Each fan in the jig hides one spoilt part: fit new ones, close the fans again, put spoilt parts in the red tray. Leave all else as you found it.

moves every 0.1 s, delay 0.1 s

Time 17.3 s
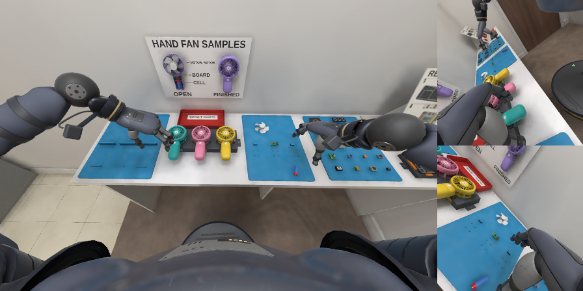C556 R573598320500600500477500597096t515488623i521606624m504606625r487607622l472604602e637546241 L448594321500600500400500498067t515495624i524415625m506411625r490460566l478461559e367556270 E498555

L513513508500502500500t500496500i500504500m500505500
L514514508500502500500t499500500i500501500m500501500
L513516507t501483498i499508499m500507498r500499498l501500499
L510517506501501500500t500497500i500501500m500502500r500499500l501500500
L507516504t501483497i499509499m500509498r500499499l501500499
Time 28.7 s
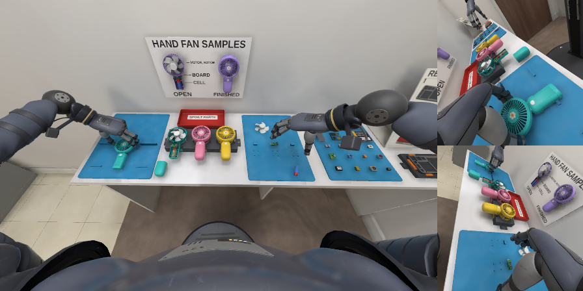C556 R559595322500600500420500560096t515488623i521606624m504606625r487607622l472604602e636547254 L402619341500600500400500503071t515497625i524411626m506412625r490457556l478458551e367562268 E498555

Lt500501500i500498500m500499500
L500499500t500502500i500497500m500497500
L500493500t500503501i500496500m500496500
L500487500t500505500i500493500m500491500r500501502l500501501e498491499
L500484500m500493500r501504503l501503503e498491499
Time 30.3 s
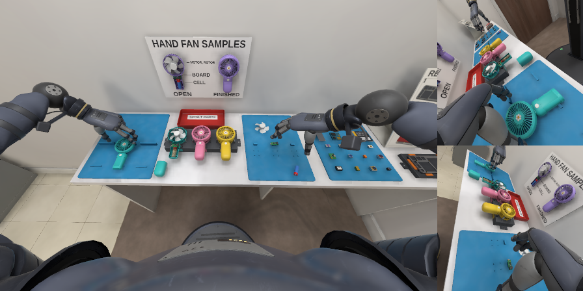C556 R559595322500600500420500560086t515488623i518605624m505572618r488583622l473592608e636547254 L402612341500600500400500503088t515504624i524402626m506402626r490459566l479461559e367559268 E498555

Rr502485460l505473455
Rm501498492r501499487l501496473
Rm501499495r500500498l500500491
Rr500500498
R499500500t500502501i500494502m500500497r500500496l500500496 Lt500498500i500501500m500502500
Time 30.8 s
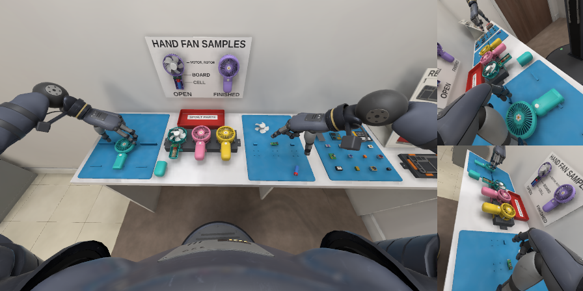C556 R559595322500600500420500560072t515488623i515605624m506544577r490540570l479539563e636547254 L402612341500600500400500503088t515504624i524402626m506402626r490459566l479461559e367559268 E498555

R493500500499501501500t500511502i500484502 L500496500t500490500i500510500m500510500
R485501501499503502500t500512501i500484501 L500491500t500489500i500511500m500512500
R474501502498507504500t500513501i500489500 L500486500t500489500i500510500m500511500
R465501502497510505500i500491499 L501482500t500497500i500503500m500505500
R458501502497511505500i500488500e489500537 L507479501498500500500t500497500i500503500m500503500
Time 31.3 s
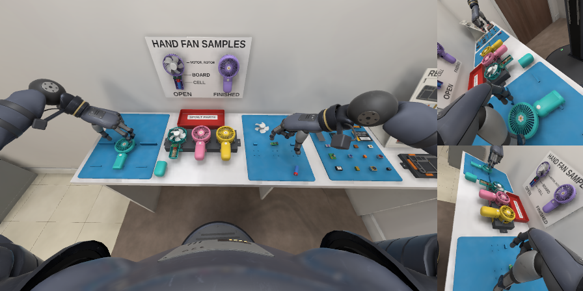C556 R553596323497600498423499564052t515499626i515588625m506544574r490540566l479539560e635547259 L402609341500600500400500503066t515494625i524413626m506413626r490459566l479461559e366558268 E498555

R454502502497512506500t500503498i500488500 L515479502496500500500t500495500i500501500m500503500
R453502503497513506500t500507499i500488500 L524486503494500500500t499500500i500500499m500501500
R454502502497513506500t500510500i500490500 L530493505493500499500t500494499i500503499m500504499
R454502503497513507500t500511500i500495500 L532498505493500499500t500501500i500501500m500499500
R453502502497513507500t500511500i500496500 L532499504493500499500m500499500
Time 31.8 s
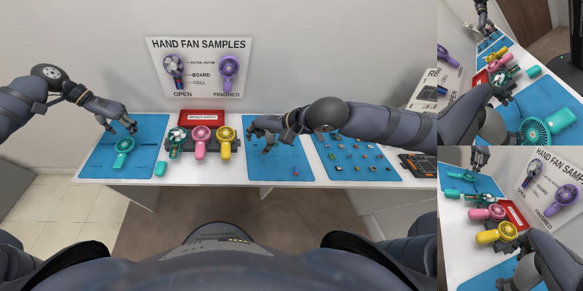C556 R528597324486599495439496579033t515510624i515572625m506543574r490540566l479539560e626549281 L411600342500600492400500503058t515489625i524415625m506417625r490459566l479461559e369557274 E498555

R453502502497514506500t500510500e464509544 L533499504493501499500
R453501502497514506500t500501500i500497500 L533499504493501499500
R454502502497513506500t501517496i502481494m500500498r500501499l500500499 L532499504492500499500
R454502502497513506500t500505500i499500500m500500501r500501500l501500500 L532499504492500499500
R453502502497513507500t501516496i502488496m500500499r500500499l500500499e452513530 L532499504493500499500e515500520
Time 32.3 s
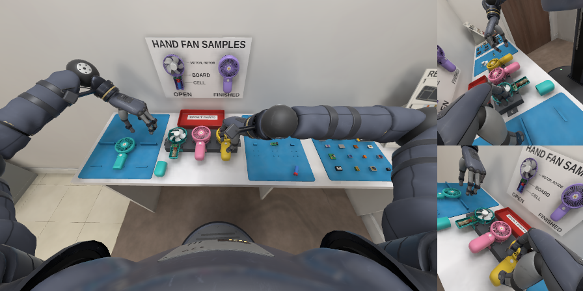C556 R503598325474596494461495592016t515522624i516564625m506543574r490540566l479539559e607556304 L429600343501598479400502503059t515490625i524416626m506416625r490459566l479461559e376560285 E498555

R453502501497513507500t499497502i499510503m500500501r500500501l500500501 L532499504493500499500
R454502501497513506500t499496501 L532498504493500499500
R454502502497513506500 L533499504493500499500
R454502502497513506500e447512513 L532500504493500500500
R454503501497512506500e448510509 L530502503493500500500
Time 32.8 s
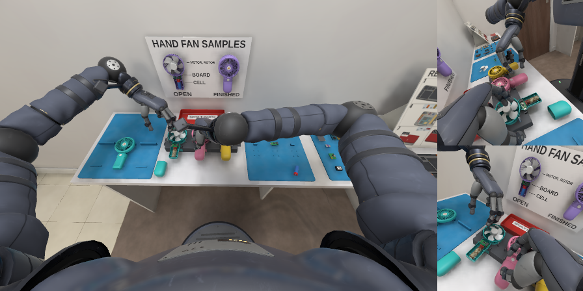C556 R477599327461592496485498599013t515527624i515566626m506543574r490540566l478539560e579563317 L446599345503594466400504503059t515490625i524416626m506416625r490459566l479461559e386561296 E498555

R459509501497511505500e454513504 L523507502495500499500
R467517501498509504500e465516500 L514512502497500499500
R480520500499505503500e480515497 L507513501
R492517500500502502500e493511497 L503510500
R499510500 L502506499500500500500
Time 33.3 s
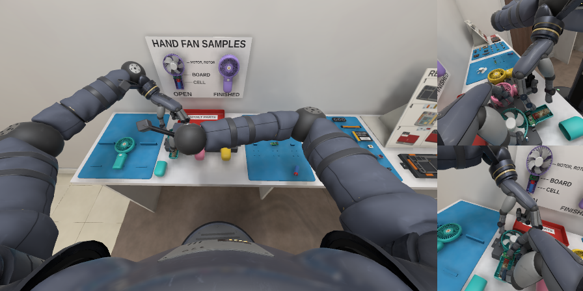C556 R457606328453588499502502600014t515526624i515567626m506543574r490540566l478539560e558571319 L457604346503591458400505503059t515490625i524416626m506416625r490459566l479461559e394564301 E498555

R501504499 L501502500
hold
hold
R500506501 L500506498
R501512501 L500511497
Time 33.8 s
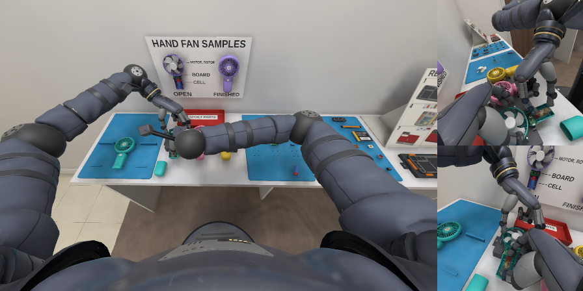C556 R457608328453588500503502600014t515526624i515567626m506543574r490540566l478539560e558572318 L457605346503591458400505503059t515490625i524416626m506416625r490459566l479461559e394565301 E498555

R501513501 L499513498500499500500
R500509500 L500511499
R500505499 L500511499
R500504500499500499500 L499513499
hold
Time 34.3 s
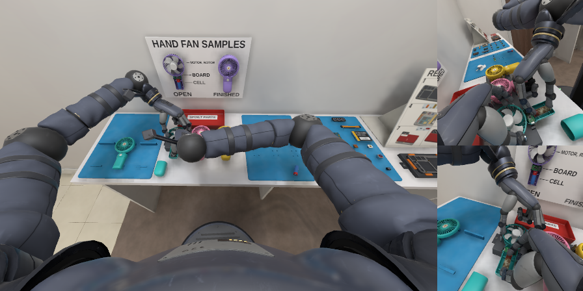C556 R457612328453588500503501600014t515527624i515568626m506543574r490540566l478539560e558574318 L457609346504591458400505502059t516490625i524416626m507417625r490459566l479461559e394567301 E498555

Ri499500499
Lt498500500m498499501
Rt499498501
Rt499502501i500501500
Rt499503500 Lm498498502
Rt499505500 Lt497499500
Rt499505500i500501500 Lm498498502
hold
Rt499506499 Lm498498502
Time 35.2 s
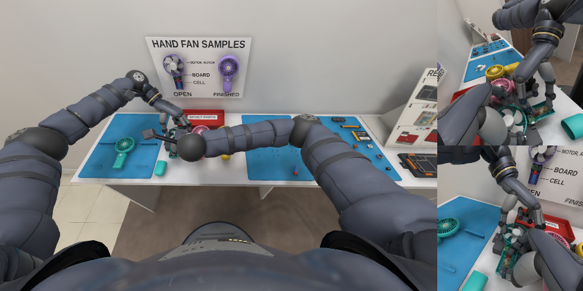C555 R457612328453588499502502600012t516530625i515570625m506543574r490540566l478539560e558574319 L457609346504591459400506502059t516490624i524416626m507417625r490459566l479461559e394567302 E498555

Rt499507499 Lt497499500
Ri500501500 Lm497498502
Rt500511497i501492499l500500499
Rt503531487i504471490m500500497r500500497l501500498
Rt506547472i508456476l501500497 L499512500m498497502
Rt508552466i509452471m500500497r500500497
Rm500500497r500500497l501500497
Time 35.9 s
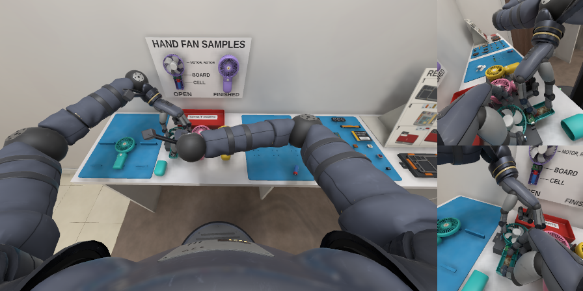C555 R457612328453588499502502600010t516531625i515568625m506544572r490540564l479539558e558574319 L457609346504591459400506502059t515490624i524416626m506417625r490459566l479461559e394567302 E498555

R500503503m500500497r500500497
R500502504m500500497r500500497l501500498
R499500504m500500497r500500497l500500498
R500499504
R500498504m500500497r500501497l500500498
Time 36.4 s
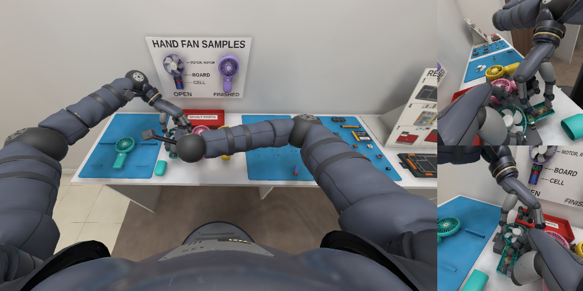C555 R457612328453589500503502600009t516533625i516569625m506544567r491540560l479539554e558574319 L457608346505591459400506502059t515490624i524416626m506417625r490459566l479461559e394567302 E498555

Lm499496502
R500497505 Lt497499501
R500496505m500501498r499501499l500501499
hold
R500495504
R500494504m500501499r500501499l500501499 Lt498500500m499499501
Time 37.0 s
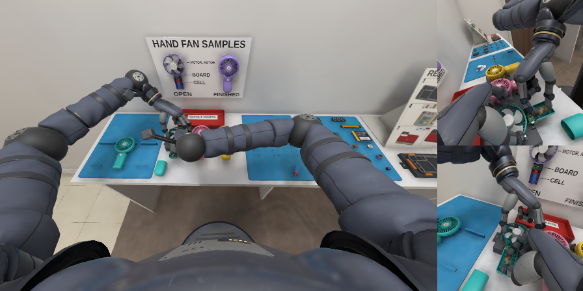C556 R457611328454589499503503600009t516533624i515570625m507545563r490541557l479540552e558574318 L457608346504591459400506502059t516489625i524416626m507416626r490459566l479461559e394567302 E498555

Lt499493499i499504499m499504499r500500499l500500499
R500493505 Lt500485498i499508499m499508498r500500497l500500497
R500492505 Lt500481497i499509499m499510498l501500497
R500492505 Lt499486498i500504500m499509499r500500497
R500491505 Lt499491499i500499500m499507500r500500497l501499497
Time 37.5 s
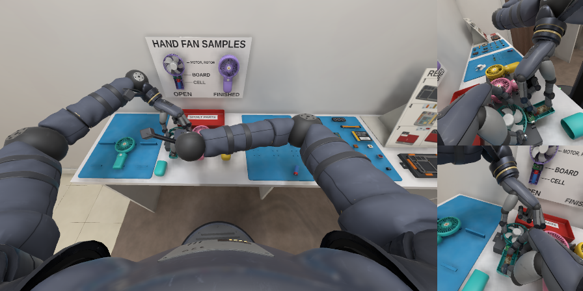C556 R457611327454589498502503600009t515533624i515570625m506545562r490542556l478541551e558574318 L457609346504591458400505502054t517488624i523424625m508415624r490460563l479461556e394567301 E498555

Lt499494500i501496501m498506501
Lt498496500i500495500m498505500r500500497
R501497504 Lt498497500m498504500r500499498l500499499
Lt499497500i500497500m499503501
Lt499498500m499502501r500499501l500500501
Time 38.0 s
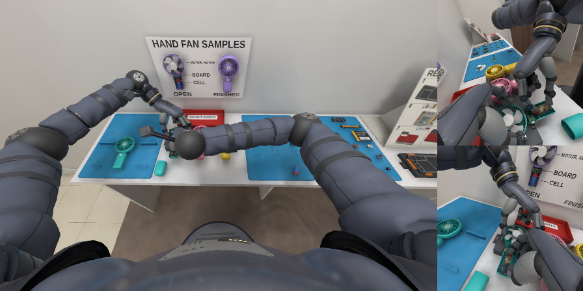C556 R457609328453588498502503600009t516534624i515571625m506545562r490542556l478541551e558573319 L457609346504591459400505502058t517490624i523418625m507417624r490459559l479459553e394567302 E498555

R501498504 Lt499499500r500500502l500501502
R500497502 L498511498i500499500r500500503l500501503
R500497501e499496501 Lt498498500m499500501
R500499498e499496501 Lr500500502
R499501497t504538476i508449476r500501499l500501499 Ll500500501
R499502497t503530482i507454482m500500498r500501498 Lr500501501
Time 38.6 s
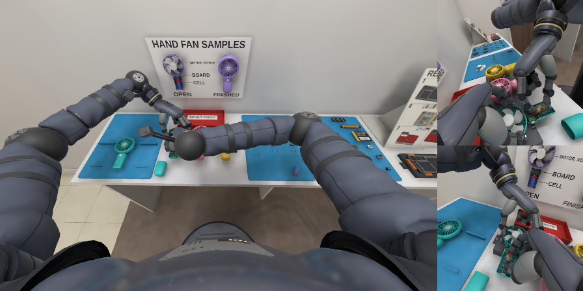C556 R457608327453588499503502600006t517541622i515577625m506545562r490542556l478541551e558572319 L457609346504591459400506502058t517490624i523417625m508416624r490459562l479461556e394567301 E498555

Rt501522488i505460487m500501498l500501499
Rt501517492i504467491m500500499r499501499l500501499 Ll501500501
R500500501 Lr500500501
hold
Rm500500501r500500501l501499501
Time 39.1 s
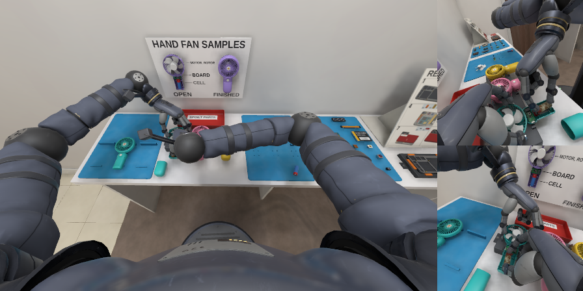C556 R457609326453588499503502600009t514535624i517572625m506546561r490543554l478543550e557573319 L457609346504591459400506502058t517490624i523417625m508416624r490460564l479461558e394567301 E498555

hold
R500501502 L499511499
Lt498499501
R500501502
hold
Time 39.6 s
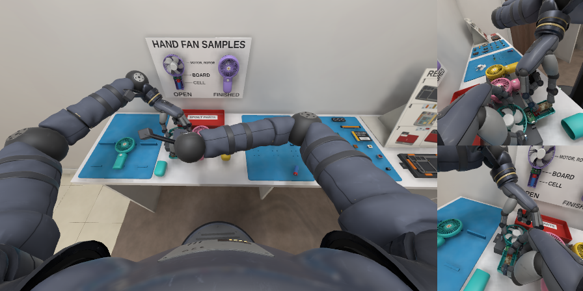C556 R457609326453588499503502600010t515534624i515571625m506546562r490543555l478542550e558573319 L457609346504591459400506502058t517490624i523417625m508416624r490460564l479461558e394567301 E498555

L499511498
hold
Rt502521491i503476493m500499502r500500501l500500501 L499509498t498501500i500498500m498499501
Rt501509496i502485497m500499505r500498504 L499505498t498506501i500493501m498493502r500500501l500500501
Rt500495500i501495500m500497508r500498508l501498505 L499503499t498513500i500487500m499487501
Rt500491500i501500500m500500507r500498508l501498508 L499501499t499515500i500487500m499485501r500500502l500500501
Rt500490500i500501500m500500506 L499500499t499517499
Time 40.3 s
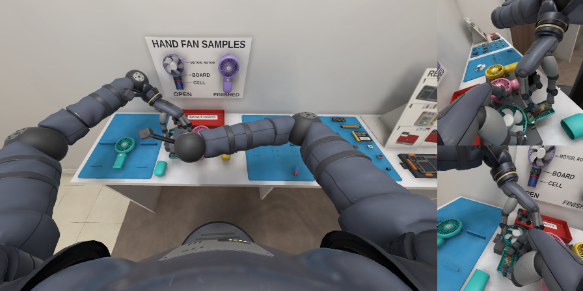C556 R457609326453588499503502600010t515532624i515570625m506544567r490541559l478541552e558573318 L457609345503591458400505502066t516491625i523410626m506410626r490460565l479461559e394567301 E498555

R499500499t500491500r500499503l500499504 L498498499
Rt500497500 L499492499t500502500
R500500500m500500502r500500501 L499483499501500500500t500498500e496490500
Rt500501500 L488480499503500500500e489487495
R500499500 L469485497507500501500e478489484
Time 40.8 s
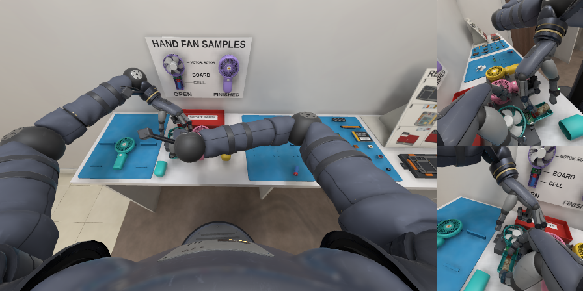C556 R457609326453589499503502600020t515522624i515571625m507544573r490540565l478539559e558573318 L457605345503591458400505502090t515506625i523401625m506401625r490460566l479461559e393565300 E498555

R500497500500498500500 L454491494510500501500e470492474
R499495500501495499500 L448495493512500501500e468492469
R500493500501491497500 L447498493512500501500e470492467
R500490500501487496500 L447499494512500501500
R500487502501484496500 L446499494512500501500
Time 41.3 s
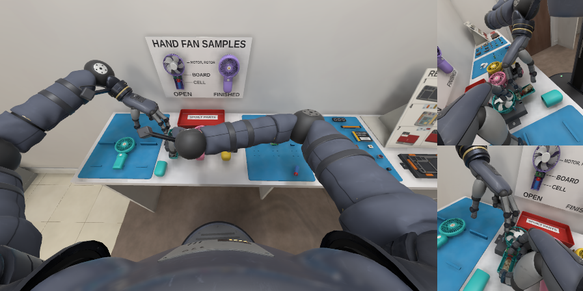C556 R457607326455589497495501600019t515523624i515571625m507544574r490540566l478539559e559570319 L434601343502597476400503503088t515505624i523401625m506401625r490460566l479461559e378560287 E498555

R500488501500484495500 L446499493512499502500
R499490501500486496500 L449503493511499502500
R499492500500490497500 L454510494510500501500
R500495501500494498500 L466516496507500501500
L484519499504500501500
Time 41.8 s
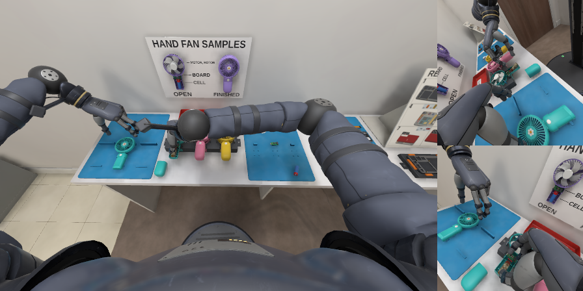C556 R457601326464593487470502595019t515523624i515571625m507544574r490540566l478539559e562563321 L406602341500600497400501502088t515505624i523401625m506401625r490460566l479461559e367558270 E498555

L496516501
hold
L501501500
hold
hold
